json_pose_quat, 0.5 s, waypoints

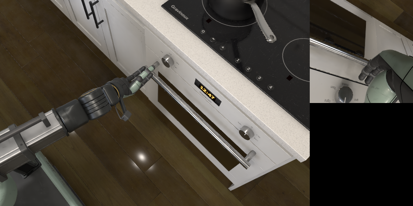R 105 738 828, 2 100 7, -29 7 -95, 58, tips 15 10 125, 21 83 126, 4 83 125, -12 84 122. Camera 458 442 1634, -30 27 -92, 68 74 0
{"arm": {"position": [0.105, 0.738, 0.828], "rotation": [0.725, -0.673, 0.106, 0.102], "gripper": 0.058, "thumb": [0.015, 0.010, 0.125], "index": [0.021, 0.083, 0.126], "middle": [0.004, 0.083, 0.125], "ring": [-0.012, 0.084, 0.122]}}

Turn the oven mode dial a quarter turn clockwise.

{"arm": {"position": [0.109, 0.774, 0.820], "rotation": [0.726, -0.676, 0.091, 0.093], "thumb": [0.015, 0.011, 0.125], "middle": [0.004, 0.084, 0.125]}}
